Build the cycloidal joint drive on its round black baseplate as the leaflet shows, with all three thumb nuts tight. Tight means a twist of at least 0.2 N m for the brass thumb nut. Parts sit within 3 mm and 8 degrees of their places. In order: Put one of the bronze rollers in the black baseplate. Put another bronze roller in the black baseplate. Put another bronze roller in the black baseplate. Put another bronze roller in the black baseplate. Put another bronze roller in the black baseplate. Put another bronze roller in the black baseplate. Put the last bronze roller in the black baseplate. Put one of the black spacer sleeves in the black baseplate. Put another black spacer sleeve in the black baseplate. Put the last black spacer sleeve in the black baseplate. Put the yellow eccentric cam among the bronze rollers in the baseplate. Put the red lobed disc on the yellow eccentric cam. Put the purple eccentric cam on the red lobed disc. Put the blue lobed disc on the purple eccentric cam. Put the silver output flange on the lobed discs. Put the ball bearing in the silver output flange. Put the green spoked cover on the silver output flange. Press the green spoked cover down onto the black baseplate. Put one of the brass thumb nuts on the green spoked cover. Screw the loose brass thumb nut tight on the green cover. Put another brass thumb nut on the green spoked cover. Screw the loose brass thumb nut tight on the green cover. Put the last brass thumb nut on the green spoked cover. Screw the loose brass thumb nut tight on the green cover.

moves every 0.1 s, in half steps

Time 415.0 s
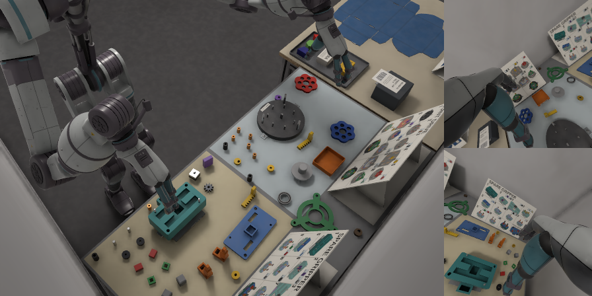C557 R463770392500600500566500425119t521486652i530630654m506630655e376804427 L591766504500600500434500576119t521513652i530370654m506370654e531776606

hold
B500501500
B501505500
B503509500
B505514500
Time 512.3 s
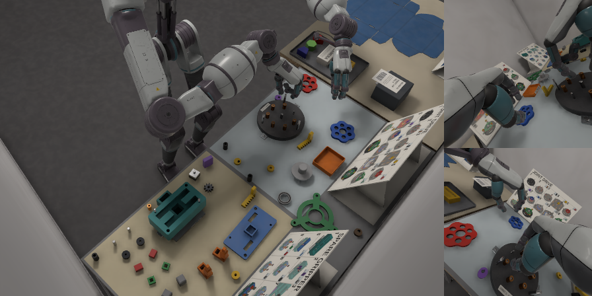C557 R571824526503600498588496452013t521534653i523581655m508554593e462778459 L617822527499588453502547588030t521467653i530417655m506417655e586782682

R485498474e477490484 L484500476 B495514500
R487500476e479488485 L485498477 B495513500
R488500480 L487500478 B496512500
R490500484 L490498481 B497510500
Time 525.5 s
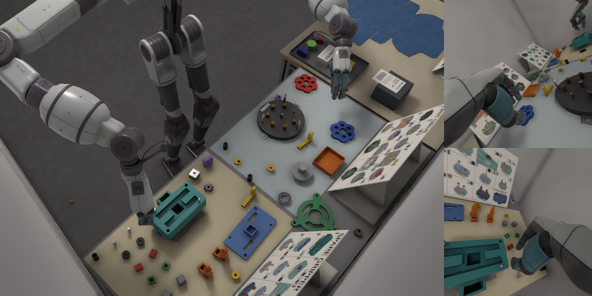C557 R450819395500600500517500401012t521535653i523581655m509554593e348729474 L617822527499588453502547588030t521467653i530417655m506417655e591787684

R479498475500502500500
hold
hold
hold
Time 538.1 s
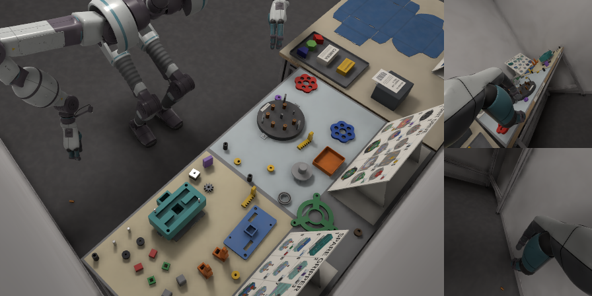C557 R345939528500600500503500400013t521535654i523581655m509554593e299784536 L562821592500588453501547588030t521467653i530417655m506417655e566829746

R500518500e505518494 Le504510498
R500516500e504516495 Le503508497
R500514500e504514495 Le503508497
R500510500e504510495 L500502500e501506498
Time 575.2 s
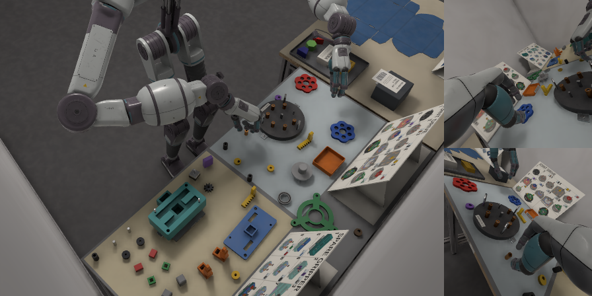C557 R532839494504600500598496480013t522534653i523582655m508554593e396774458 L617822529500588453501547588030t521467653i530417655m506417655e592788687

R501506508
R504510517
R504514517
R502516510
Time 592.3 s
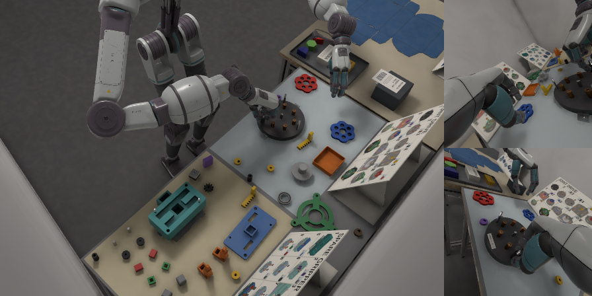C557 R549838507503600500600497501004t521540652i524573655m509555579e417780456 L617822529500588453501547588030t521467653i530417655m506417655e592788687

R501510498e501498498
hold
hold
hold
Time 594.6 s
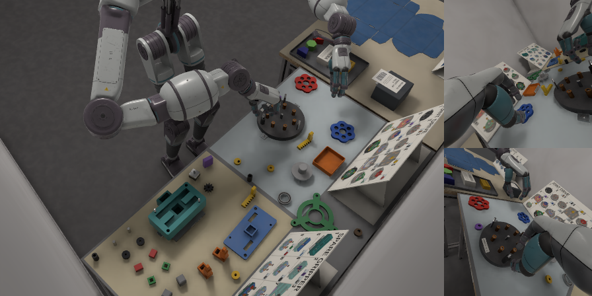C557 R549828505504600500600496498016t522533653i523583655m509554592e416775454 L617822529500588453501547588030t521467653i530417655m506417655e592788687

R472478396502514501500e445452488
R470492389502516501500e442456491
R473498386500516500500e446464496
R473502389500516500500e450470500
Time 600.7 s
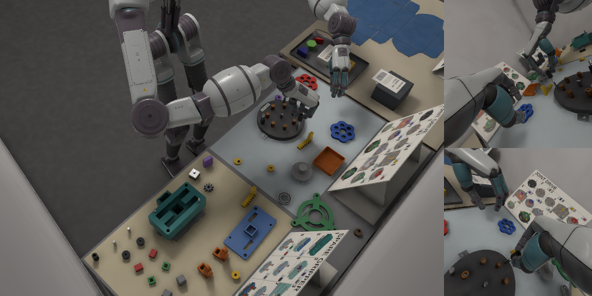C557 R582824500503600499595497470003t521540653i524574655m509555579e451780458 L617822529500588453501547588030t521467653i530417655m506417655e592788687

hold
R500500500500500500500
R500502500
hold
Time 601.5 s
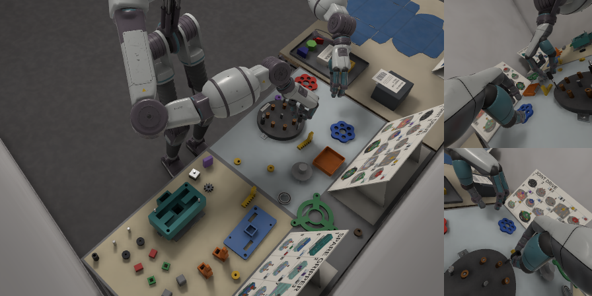C557 R582826500503600499595497470003t521540653i524574655m509555579e451780458 L617822529500588453501547588030t521467653i530417655m506417655e592788687

R500510500
hold
hold
hold
R500510500
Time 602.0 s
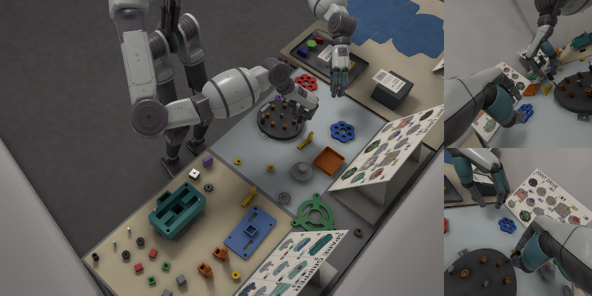C557 R582827500503600499595497470004t521541653i524574655m509556578e450781459 L617822529500588453501547588030t521467653i530417655m506417655e592788687

R500518500
R500524500
R500522500
R500522500
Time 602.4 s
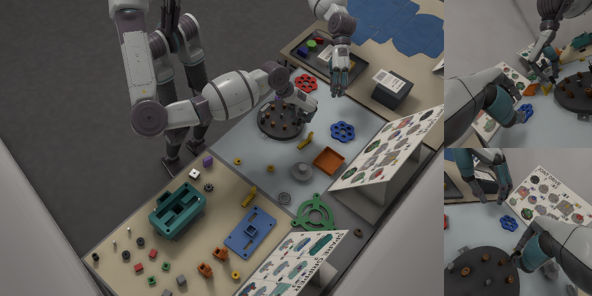C557 R582832500503600499595497470004t521541653i524574655m509556578e450783460 L617822529500588453501547588030t521467653i530417655m506417655e592788687

R500522500
R500522500e499504502
R500522500
R500522500
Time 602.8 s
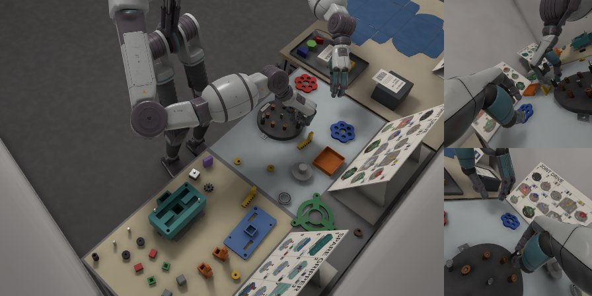C557 R582836500503600499595497470004t521541653i524574655m509556578e449784460 L617822529500588453501547588030t521467653i530417655m506417655e592788687

R500524500
R500518500
R500510500
hold
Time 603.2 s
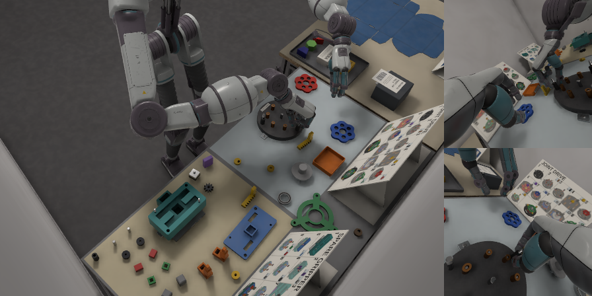C557 R582839500503600499595497470004t521541653i524574655m509556578e449786461 L617822529500588453501547588030t521467653i530417655m506417655e592788687

hold
hold
Rt501504499i500497499
Rt500499500i500499500
Ri500501500
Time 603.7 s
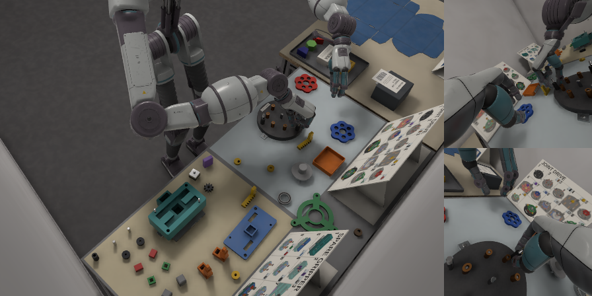C557 R582839500503600499595497470004t521540653i524575655m509556578e449786461 L617822529500588453501547588030t521467653i530417655m506417655e592788687

Rt500499500
Rt500499500i500501500
Rt500499500i500501500
Rt500495500i499505500m500500501
Rt500494500i499507500m500500502
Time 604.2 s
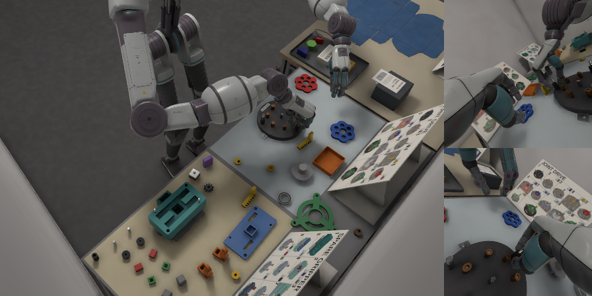C557 R582840500503600499595497470008t521538653i524577655m509556578e449786461 L617822529500588453501547588030t521467653i530417655m506417655e592788687

Rm500498509
Rm500499506
Rm500499505
Rm500500503
R500494500
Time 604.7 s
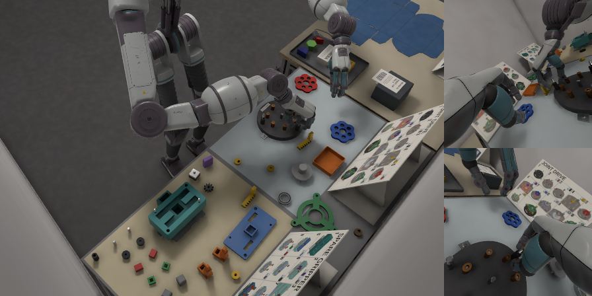C557 R582840500503600499595497470015t521533653i523583655m509554586e449786461 L617822529500588453501547588030t521467653i530417655m506417655e592788687

R500484500m499500503
R500472500m499500503
R498462499
R491460492m500500503
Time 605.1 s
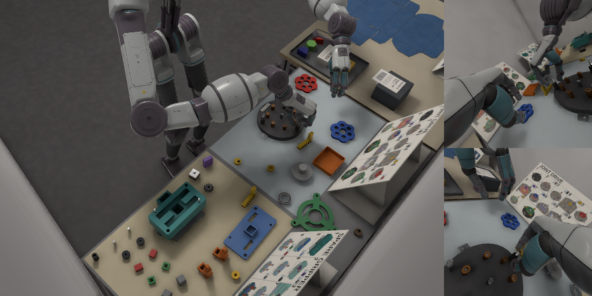C557 R582834500503600499595496470015t521533653i523583655m508554590e449784460 L617822529500588453501547588030t521467653i530417655m506417655e592788687

R477464484500502500500e481476482
R462470471500506500500
R451476464500508500500
R442484457499508502500
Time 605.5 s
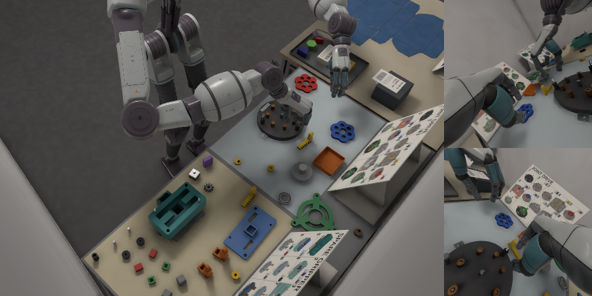C557 R575828495504600499594496467015t521533653i523583655m508554592e442780457 L617822529500588452501548588030t521467653i530417655m506417655e592788687

R436490454499508502500
R430490449499510502500e425476484
R424492444500512503500e418472486
R418492439500512503500e411470488
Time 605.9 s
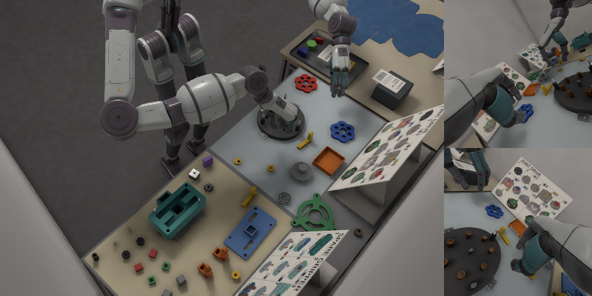C557 R561825484503600498592496460015t521533653i523583655m508554592e426776454 L617822529500588452501548588030t521467653i530417655m506417655e592788687

R413494435499512502500e404470493
R410496433499512502500e399466496
R409494431499512502500e398462500
R409496431499512502500e400460505
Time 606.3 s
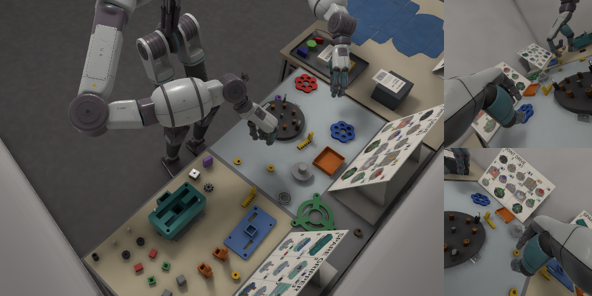C557 R544824472502600497589497454015t521533653i523583655m508554592e405769453 L617822529500588452501548588030t521467653i530417655m506417655e592788687

R406500432499512502500e400458510
R406500432499514502500e403456513
R407500430500514500500e408452517
R407500430502512501500
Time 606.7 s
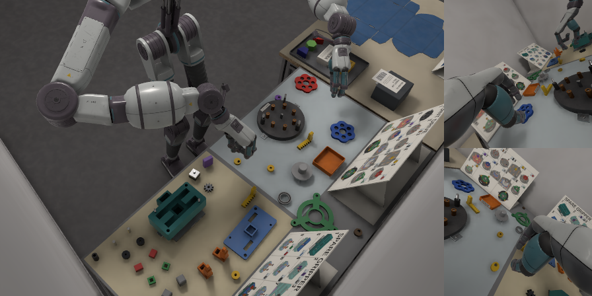C557 R522824456501600496583496444015t521533653i523583655m508554592e385760456 L617822529500588453501547588030t521467653i530417655m506417655e592788687

R407498430499512502500
R406500432499512502500
R409502431499512502500
R407500430499512502500
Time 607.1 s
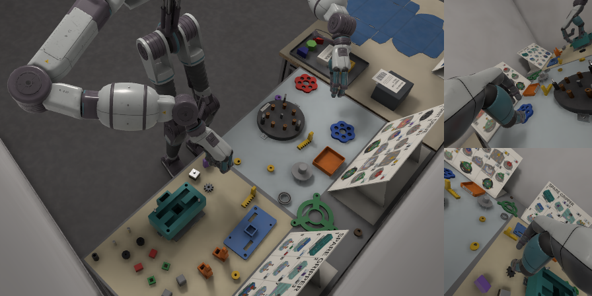C557 R503824442500600495578497438015t521533653i523583655m508554592e367749461 L617822529500588452501548588030t521467653i530417655m506417655e592788687

R407500430499514502500
R407498430499514502500
R409500431499512502500
R407500430499512502500
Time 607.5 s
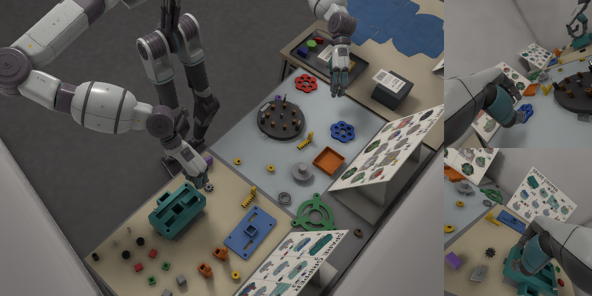C557 R485824429499600494573497431015t521533653i523583655m508554592e355739468 L617822529500588452501548588030t521467653i530417655m506417655e592788687

R406500432499512502500
R406500432500512500500
R409500431500512500500
R409500431499514502500
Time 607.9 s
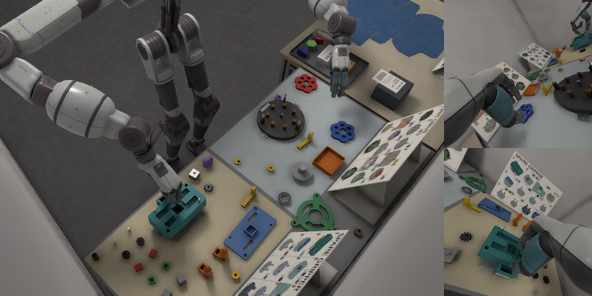C557 R463824413498600494566497425015t521533653i523583655m508554592e346729474 L617822529500588452501548588030t521467653i530417655m506417655e592788687

R407502430499514502500
R407502430499512502500
R407506430499512502500
R410510433499512502500
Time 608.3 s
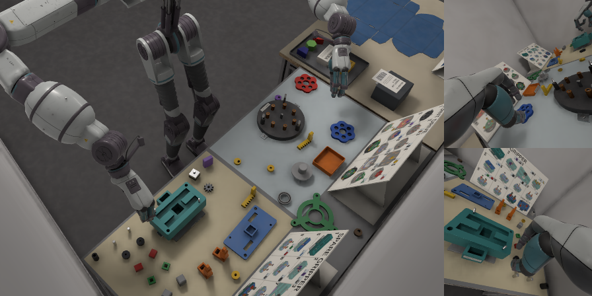C557 R446825400497600494559497420015t521533653i523583655m508554592e342723479 L617822529500588453501547588030t521467653i530417655m506417655e592788687

R413512435499512502500
R420514440499510502500
R426514445499510502500
R432514448499508502500
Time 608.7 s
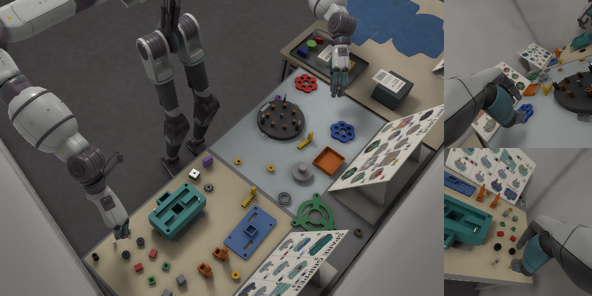C557 R427828386495600494552497415015t521533653i523583655m508554592e340721480 L617822529500588453501547588030t521467653i530417655m506417655e592788687

R436514452499508502500
R442514457499508502500
R447514461499508502500
R456516466499506502500
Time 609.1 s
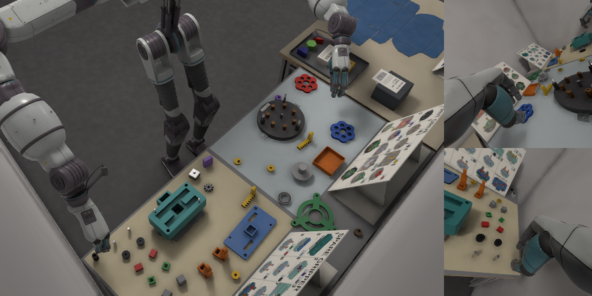C557 R414831376494600494547498412015t521533653i523583655m508554592e341721480 L617822529500588453501547588030t521467653i530417655m506417655e592788687

R462520471499504502500
R474518481
R486510491500502500500
hold
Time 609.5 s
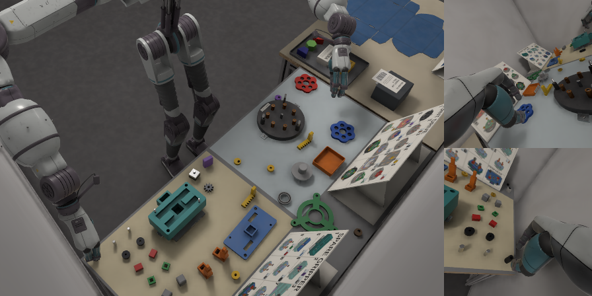C557 R408834372494600494546498411015t521533653i523583655m508554592e341723479 L617822529500588453501547588030t521467653i530417655m506417655e592788687

hold
hold
R500514500
R500526497
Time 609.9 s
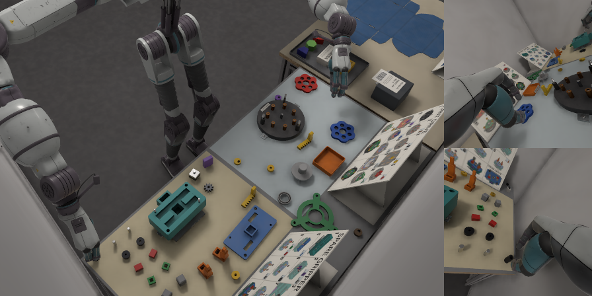C557 R408835372494600494545497411015t521533653i523583655m508554592e341723479 L617822529500588453501547588030t521467653i530417655m506417655e592788687

R501522498
hold
R500500500497500500500
hold
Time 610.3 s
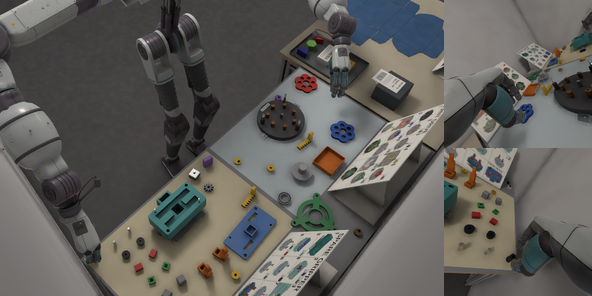C557 R408837372494600494545497411015t521533653i523583655m508554592e342725478 L617822529500588453501547588030t521467653i530417655m506417655e592788687

hold
R500504500
R500510500
R500516500
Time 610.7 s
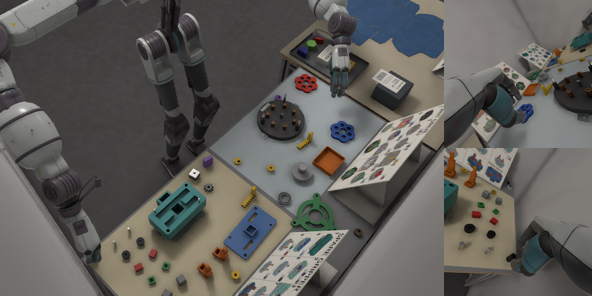C557 R408838372494600493545497411015t521533653i523583655m508554592e342725478 L617822529500588453501547588030t521467653i530417655m506417655e592788687

R498518499
R500520500501500498500
R500520500
R500518500500500500500
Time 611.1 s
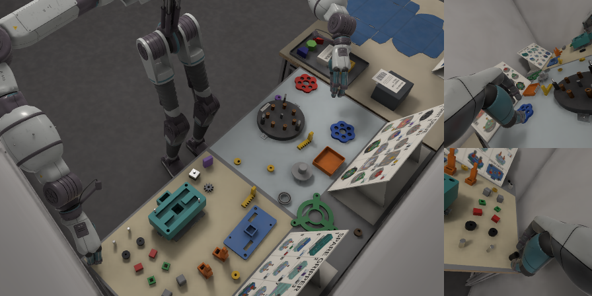C557 R408842372494600494545497411015t521533653i523583655m508554592e343727477 L617822529500588453501547588030t521467653i530417655m506417655e592788687

R500514500
R500510500
R500506500
hold
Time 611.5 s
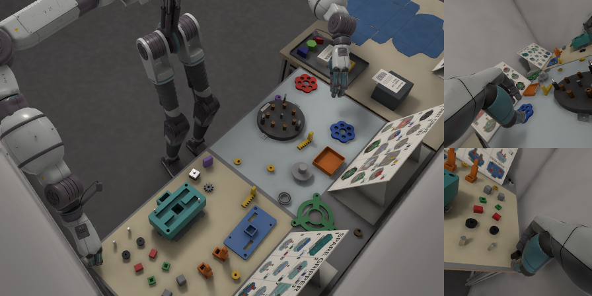C557 R408845372494600494545497411015t521533653i523583655m508554592e344728477 L617822529500588453501547588030t521467653i530417655m506417655e592788687

hold
hold
Rt500503500i500496500
Rt500504500i500495500
Ri501494500
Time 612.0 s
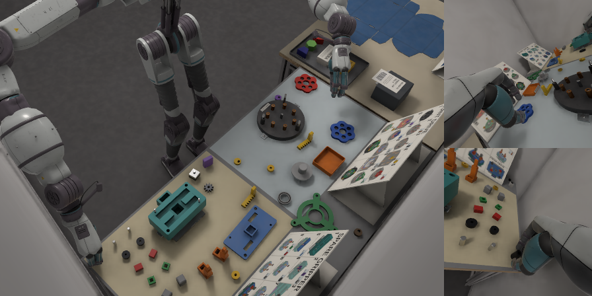C557 R408845372494600494545497411010t521536653i523580655m508554592e344728477 L617822529500588453501547588030t521467653i530417655m506417655e592788687

Rt501504500i501494500
Rt500503500
Rt500503500i500497500m500500501
Rt500503500
Rt500501500i500497499
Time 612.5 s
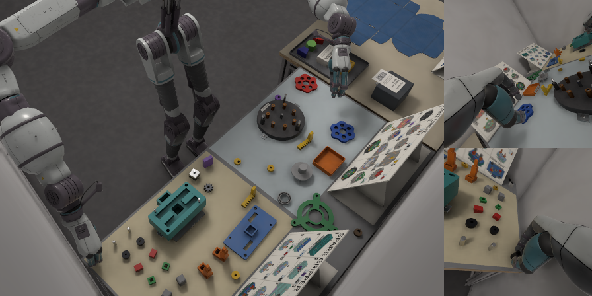C557 R408845372494600494545497411005t521539653i524575655m508554593e344728477 L617822529500588453501547588030t521467653i530417655m506417655e592788687

Rt500504499i501493498m500500498
Rt501507498i502490497m500499496
R500496500t501508497
R500488500t501509498m500500496
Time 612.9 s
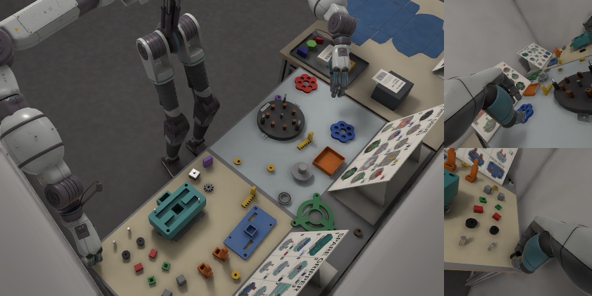C557 R408845372494600494545497411003t521540653i524573655m508553590e344728477 L617822529500588453501547588030t521467653i530417655m506417655e592788687

R502474501t501509498m500500496
R503462503m500500496
R506454505m500500496
R509450511
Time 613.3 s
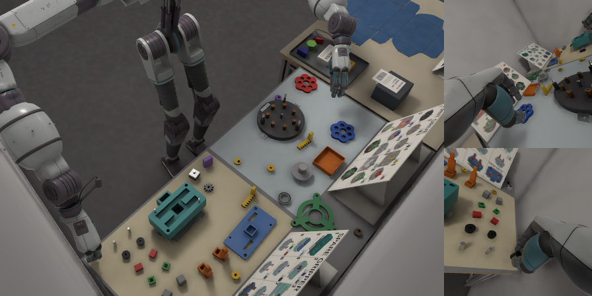C557 R409837372494600493545497411003t521540653i525573655m509554585e342724478 L617822529500588453501547588030t521467653i530417655m506417655e592788687

R509462511m500500496
R505480504
Rm500501497
hold
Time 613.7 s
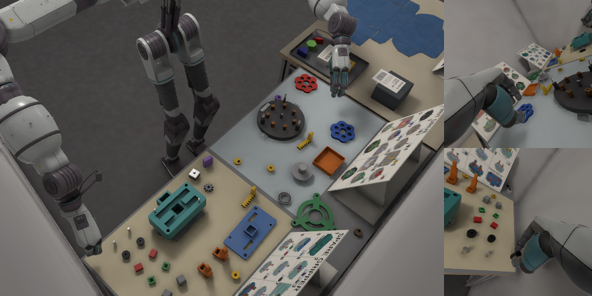C557 R410832374494600493545497411003t521540653i525573655m509554581e341722479 L617822529500588453501547588030t521467653i530417655m506417655e592788687

hold
R503484503m500501498
R506466505500498500500
R514448514500496500500
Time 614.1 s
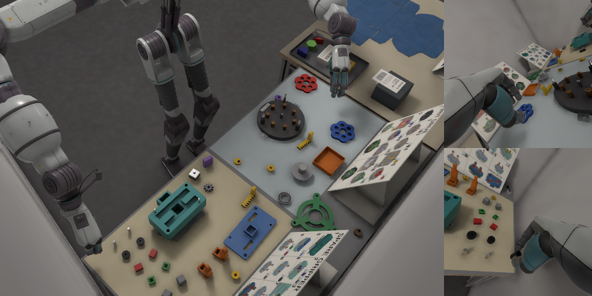C557 R410830374494600494545497411004t521540653i525573655m509555579e340720480 L617822529500588453501547588030t521467653i530417655m506417655e592788687

R527444527500494500500
R547446547500492500500
R562458563502492501500
R573472575502492501500
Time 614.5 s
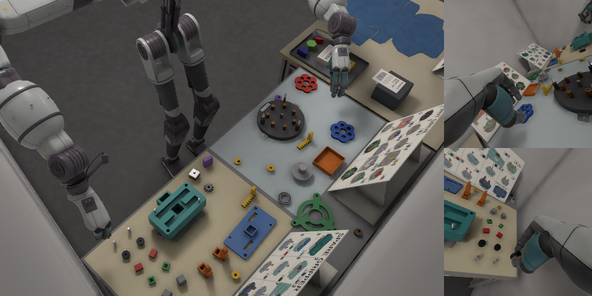C557 R419818383494600493550497413004t521540653i525573655m509555578e338714483 L617822529500588453501547588030t521467653i530417655m506417655e592788687

R581484581501492498500
R582492582501492498500
R582498582501492498500
R582502582502490501500
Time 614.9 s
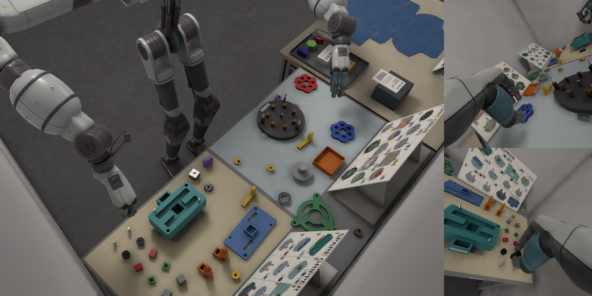C557 R437816400495600493555497416004t521540653i525573655m509555578e338714484 L617822529500588453501547588030t521467653i530417655m506417655e592788687

R582502582502490501500
R582502582501492498500
R582500582501492498500
R582500582500492500500
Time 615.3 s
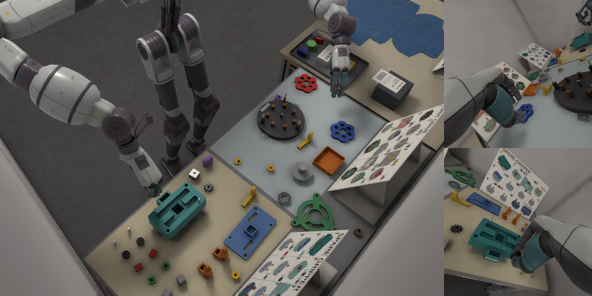C557 R454816417496600492560497420004t521540653i525573655m509555578e340719480 L617822529500588453501547588030t521467653i530417655m506417655e592788687

R582500582502490501500
R582502582502490501500
R582502582500492500500
R582500582501492498500t503509498
